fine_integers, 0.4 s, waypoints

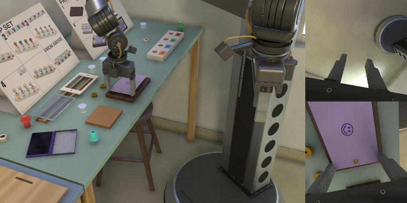R 369 -240 38, 0 0 -100, -57 82 0, 91. L 382 419 350, 0 0 -100, -68 -74 0, 40. Base. Camera 866 804 781, -43 -70 -57, -84 54 -3
36913,-24015,3818,9307,-29989,-59,9120,38175,41864,35042,29267,-11416,-12,3988,0,0,0

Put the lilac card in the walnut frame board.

36906,-24066,3525,9438,-29954,-49,8155,38180,41860,35056,29267,-11418,-12,3988,2,0,-1
